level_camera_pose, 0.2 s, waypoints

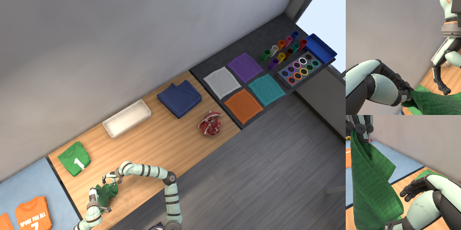R -320 1622 204, -21 75 -63, -91 10 41, 50, tips 13 8 104, 18 70 105, 3 71 105. L -371 1519 154, -11 94 32, 32 34 -88, 0, tips 11 -35 104, 18 -40 105, 3 -41 106. Base. Camera 2662, 5 92 39, 100 -5 0
R420906301479575437409510541050t500500500i500500500m500500500 L407880288489594532532534412000t500500500i500500500m500500500 B500500500

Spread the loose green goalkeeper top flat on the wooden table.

R419908299479574437409510541050 Lt507464478i496524485m502513492
